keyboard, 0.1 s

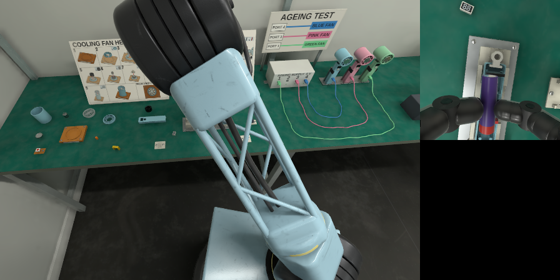R -52 705 612, -19 98 9, -17 -12 98, 10, tips 0 -19 158, 30 100 174, 0 14 161, -30 106 171. Camera 796, 0 83 55, 100 0 0

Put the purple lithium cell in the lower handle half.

> d1 f3 w3 k2 e1 j1 x10
